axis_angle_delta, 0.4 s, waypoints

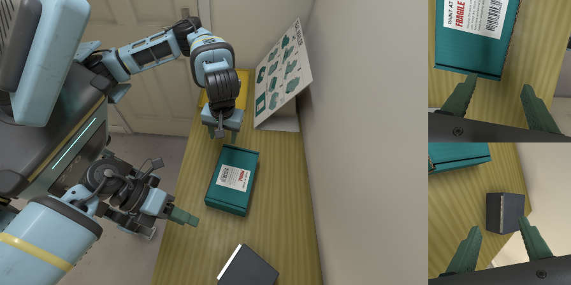R 524 -88 188, 74 0 -67, 67 0 74, 50. L 532 187 163, 0 0 -100, -100 0 0, 60. Base. Camera 641 -152 668, -21 51 -83, 95 31 -5

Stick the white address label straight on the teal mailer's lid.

right position: 0.0 0.0 0.0
left position: -1.8 7.1 1.6; rotation: 0.45 0.89 0.05 0.2
base: 0.0 0.0 0.0
